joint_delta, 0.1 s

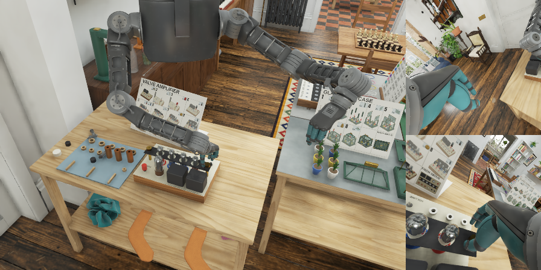R joints 43 9 -77 72 82 -72 -83, 364 79 954, 0 -1 -100, -71 70 0, 42, tips 16 17 125, 24 74 125, 6 74 125, -10 40 66. L joints 61 42 -30 61 84 -89 -54, 652 371 1289, 2 -5 -100, -49 87 -5, 4, tips 15 -33 124, 16 -61 125, 7 -43 74, -10 -40 66. Torso joints 596. Base. Camera 1348 -143 1936, -76 15 -63, 17 98 3

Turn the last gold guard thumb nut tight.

R496498497507496504508485t499507499i500501500m500500500r500500500 L500501500500500500500501t500500500i499501500m500500500r500500500 B500500500
